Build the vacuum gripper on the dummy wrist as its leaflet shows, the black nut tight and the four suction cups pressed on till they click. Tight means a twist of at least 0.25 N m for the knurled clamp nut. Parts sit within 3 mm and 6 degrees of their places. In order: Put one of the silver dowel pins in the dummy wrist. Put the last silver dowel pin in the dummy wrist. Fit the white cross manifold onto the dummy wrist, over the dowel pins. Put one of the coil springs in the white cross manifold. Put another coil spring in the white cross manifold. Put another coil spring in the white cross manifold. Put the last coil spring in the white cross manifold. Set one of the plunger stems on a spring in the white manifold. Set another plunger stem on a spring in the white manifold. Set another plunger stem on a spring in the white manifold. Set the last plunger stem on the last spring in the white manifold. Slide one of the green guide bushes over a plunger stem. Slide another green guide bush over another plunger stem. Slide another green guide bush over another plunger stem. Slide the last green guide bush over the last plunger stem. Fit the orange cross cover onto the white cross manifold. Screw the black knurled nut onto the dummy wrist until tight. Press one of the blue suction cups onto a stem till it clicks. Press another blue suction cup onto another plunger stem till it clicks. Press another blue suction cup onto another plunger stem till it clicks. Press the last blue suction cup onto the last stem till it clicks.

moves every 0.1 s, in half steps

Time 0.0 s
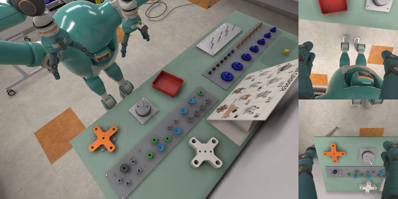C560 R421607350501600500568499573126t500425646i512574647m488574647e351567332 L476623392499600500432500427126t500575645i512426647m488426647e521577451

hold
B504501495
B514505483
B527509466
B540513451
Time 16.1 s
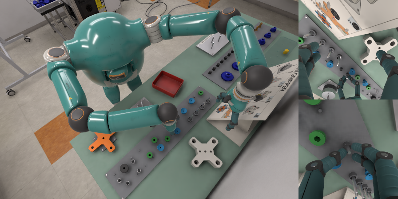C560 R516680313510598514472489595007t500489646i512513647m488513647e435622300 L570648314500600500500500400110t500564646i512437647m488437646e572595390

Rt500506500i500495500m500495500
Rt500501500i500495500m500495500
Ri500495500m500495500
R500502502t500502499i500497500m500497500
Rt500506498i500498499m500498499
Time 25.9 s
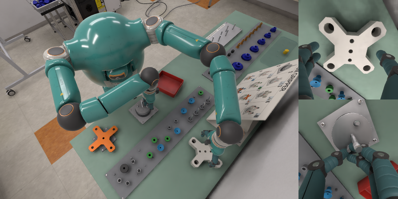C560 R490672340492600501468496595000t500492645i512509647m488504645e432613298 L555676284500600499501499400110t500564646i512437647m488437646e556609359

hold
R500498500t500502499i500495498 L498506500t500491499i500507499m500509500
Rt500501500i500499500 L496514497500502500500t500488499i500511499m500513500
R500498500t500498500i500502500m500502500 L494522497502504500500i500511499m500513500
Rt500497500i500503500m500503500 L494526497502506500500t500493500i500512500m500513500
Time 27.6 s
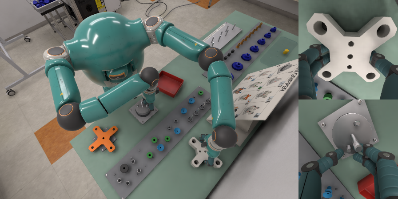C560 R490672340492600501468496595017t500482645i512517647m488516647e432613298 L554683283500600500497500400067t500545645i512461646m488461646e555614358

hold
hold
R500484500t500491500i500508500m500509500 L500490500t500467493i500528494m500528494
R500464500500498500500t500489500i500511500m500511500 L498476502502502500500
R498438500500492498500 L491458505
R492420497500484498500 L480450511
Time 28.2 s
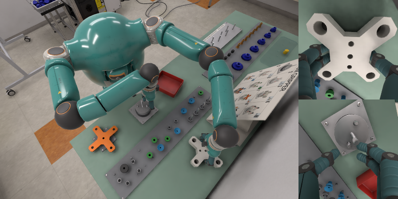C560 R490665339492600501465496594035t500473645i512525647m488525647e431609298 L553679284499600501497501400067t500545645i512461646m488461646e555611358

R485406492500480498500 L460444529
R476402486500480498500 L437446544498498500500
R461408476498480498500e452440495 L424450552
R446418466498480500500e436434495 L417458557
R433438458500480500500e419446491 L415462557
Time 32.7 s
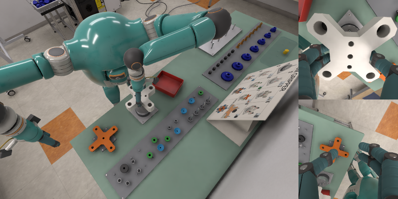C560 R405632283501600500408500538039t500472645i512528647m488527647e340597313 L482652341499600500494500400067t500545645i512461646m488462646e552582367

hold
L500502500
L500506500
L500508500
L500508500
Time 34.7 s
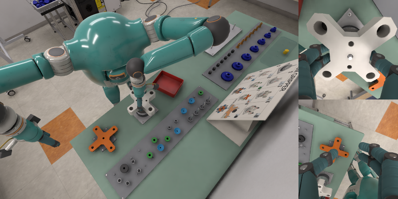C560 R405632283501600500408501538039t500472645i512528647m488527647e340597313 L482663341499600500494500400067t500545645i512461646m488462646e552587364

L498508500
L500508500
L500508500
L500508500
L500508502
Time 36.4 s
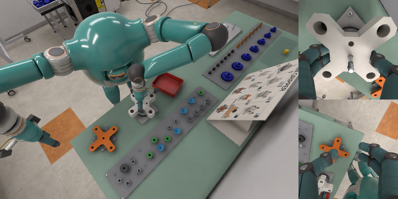C560 R405632283501600500408500538039t500472645i512528647m488527647e340597313 L482670341499600501494501400069t500546645i512460646m488461646e551591362

Lt500501500i500499500m500499500
Lt500502500i500497500m500497500
Lt500503500i500497500m500496500
L500500500t500507500i500491500m500489500
L500486500t500508500i500488500m500487500
L502472498t500504500i500491500m500491500
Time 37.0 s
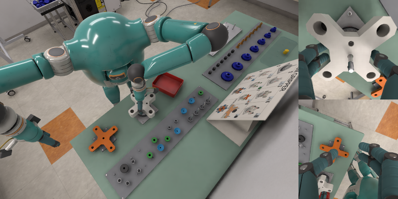C560 R405632283500600500408500538039t500472645i512528647m488527647e340597313 L482670341499600500494500400081t500552645i512453647m488454647e552591362

L516462484i500496500
L535458469t500499500
L553464451i500501500e526492532
L567472441e526498530
L572478435
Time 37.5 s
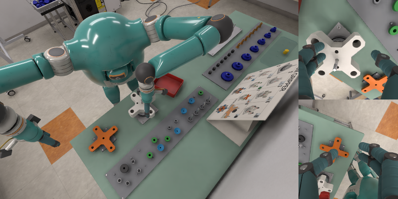C560 R405632283501600500408501538039t500472645i512528647m488527647e340597313 L492660331499600500493500400089t500554645i512447647m488447646e557588369

L572480433
L572482433
L572480431
L572482433
L572482435
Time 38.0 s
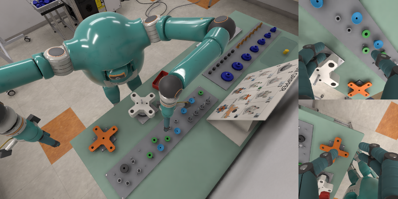C560 R405632283501600500408500538039t500472645i512528647m488527647e340597313 L512655312499600500493500400089t500554645i512448647m488447646e560592371

L572482433e493502491
L570484433
L565486438
L558492448
L541502463
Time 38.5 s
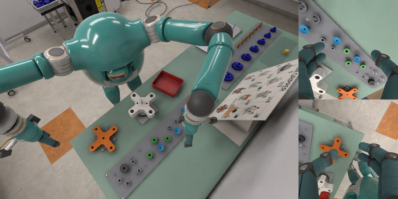C560 R405632283500600500408500538039t500472645i512528647m488527647e340597313 L530651295499600500493500400089t500554645i512448647m488447646e557594366

L523508477
L512506490
hold
hold
hold
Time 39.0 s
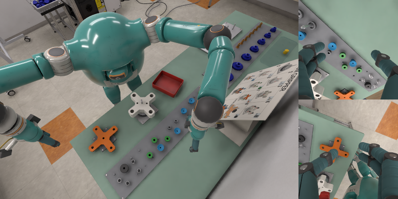C560 R405632283501600500408501538039t500472645i512528647m488527647e340597313 L533652292499600500493500400089t500554645i512448647m488447646e556595364

B497499505
L500500500502500500500 B489496519
B480492537
B472489550
B470488553
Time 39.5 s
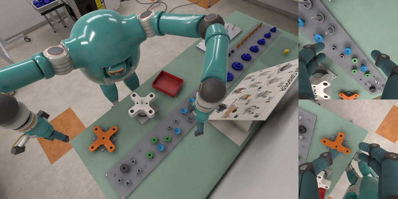C560 R413632287500600500404500527039t500472645i512528647m488527647e344597310 L540652311499600500505500400089t500554645i512448647m488447646e554595381

B474490546
B484494531
hold
hold
hold
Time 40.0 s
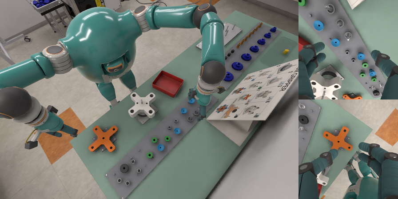C560 R418632290500600500402500520039t500472645i512528647m488527647e349597307 L543652323499600500513500401089t500554645i512448647m488447646e551595399

hold
hold
hold
hold
hold
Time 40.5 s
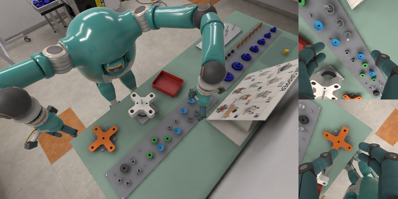C560 R418632290501600500402500520039t500472645i512528647m488527647e349597307 L543652323499600500512500401089t500554645i512448647m488447646e551595398

hold
R509508493500496500500t500498500i500501500m500502500
R521520483500492500500
R535536469500488500500
R547548456500484500500i500501500
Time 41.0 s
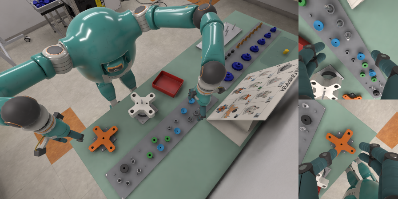C560 R424637285500600500401500513042t500470645i512528647m488529647e352599304 L543652323499600500512500401089t500554645i512448647m488447646e551595398

R556558447500480500500
R560562446498480500500
R562564444498478500500
R562562444498478500500
R562562444498478500500e564528477
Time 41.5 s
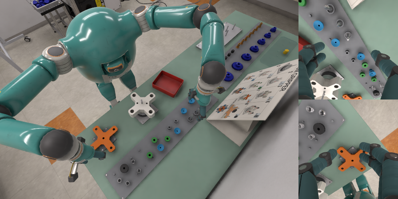C560 R440654270500600501400500493042t500470645i512529647m488529647e368607296 L543652323499600500513500401089t500554645i512448647m488447646e551595398

R562564444498478500500e567526481
R562564444498478498500
R560564446498478498500
R556562449498480500500
R549556456498482500500
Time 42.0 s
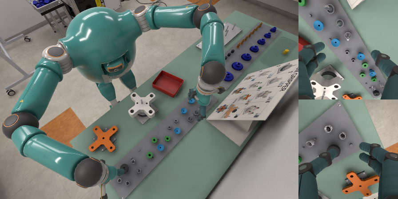C560 R456672256499600501404500473042t500470645i512529647m488529647e388615291 L543652323499600500512500401089t500554645i512448647m488447646e551595398

R532542470498486500500
R518528484498492498500
R507514493
hold
hold
hold
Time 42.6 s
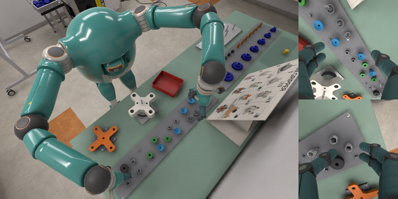C560 R459677253500600500405500468042t500470645i512529647m488529647e395619291 L543652323499600500512500401089t500554645i512448647m488447646e551595398

R500500500
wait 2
R500508502t500505500i500495500m500495500
R499518504
R499524504500500502500t500505500i500495500m500495500
R499524504t500505500i500495500m500495500
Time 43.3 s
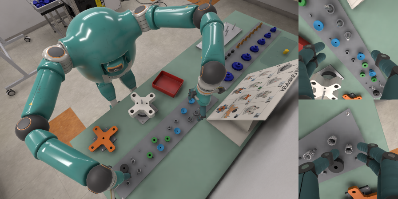C560 R459681254499600500405499468033t500475645i512524647m488525647e394620291 L543652323499600500513500401089t500554645i512448647m488447646e551595398

R500518502t500505500i500495500m500495500
R500512500t500505500i500495500m500495500
R500506500t500505500i500495500m500495500
Rt500505500i500495500m500495500
Rt500505500i500495500m500495500
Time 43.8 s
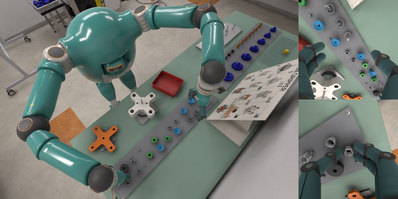C560 R459683254499600500405499468018t500482645i512517647m488518647e394622291 L543652323499600500513500401089t500554645i512448647m488447646e551595398

Rt500505500i500495500m500495500
Rt500505500i500495500m500495500
Rt500505500i500495500m500495500
Rt500505500i500495500m500495500
Rt500501499i500499499m500499499
Rt500504498i500497498m500497498
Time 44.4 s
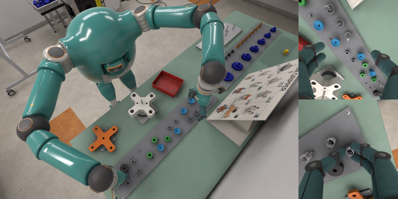C560 R459683254500600500405500468009t500487646i512512647m488513647e394622291 L543652323499600500513500401089t500554645i512448647m488447646e551595398

Rt500507496i500495497m500495497
R500498500t500507497i500495498m500495498
R500488502
R501472504500498498500
R503454521500496498500
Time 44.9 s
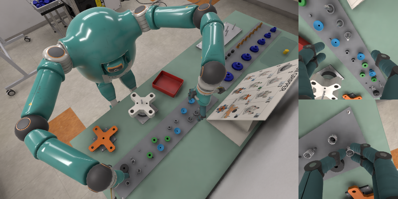C560 R459679255500600500405500468007t500488645i512512646m488512646e394621291 L543652323499600500512500401089t500554645i512448647m488447646e551595398

R504444541500494500500
R506446570500492502500
R511458592500490500500
R512470603502490500500
R512478605502492500500
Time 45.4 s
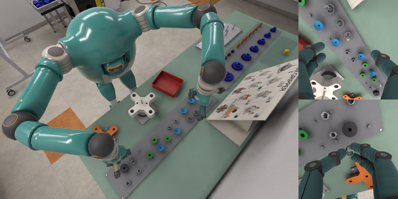C560 R462667277500600500408500460007t500488645i512512646m488512646e388615291 L543652323499600500512500401089t500554645i512448647m488447646e551595398

R513482607502492500500e500480502
R513484607502490500500e510484501
R513482609502490500500e518490501
R513484609502490500500e524490501
R511482607502490500500
